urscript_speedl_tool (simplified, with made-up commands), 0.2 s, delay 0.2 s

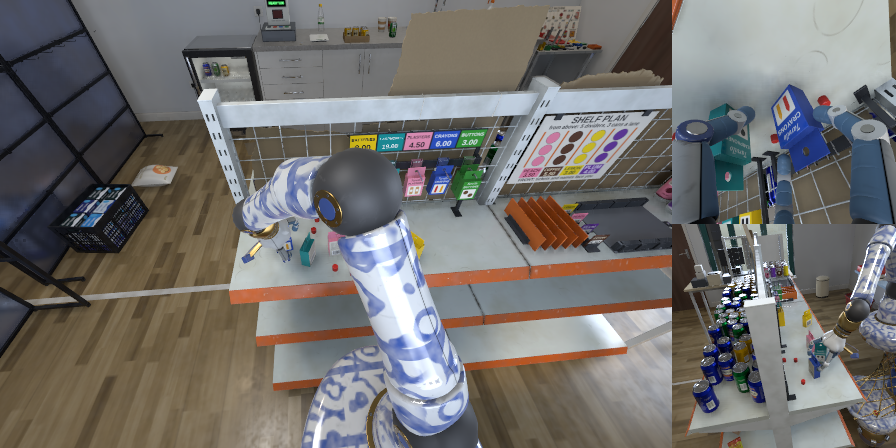R -154 616 505, 8 88 47, -34 -41 84, 75, tips 0 -45 147, 40 23 147, -40 23 147. Base. Camera 682, 0 73 68, 100 0 0

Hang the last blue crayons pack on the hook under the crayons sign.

speedl(in_tool([0.002, -0.001, 0.002, 0.00, 0.00, 0.00]), a=5)
rq_move(120)
set_thumb([0.000, 0.000, 0.000])
set_index([0.000, 0.000, 0.000])
set_middle([0.000, 0.000, 0.000])
set_base([0.000, 0.000, 0.00])
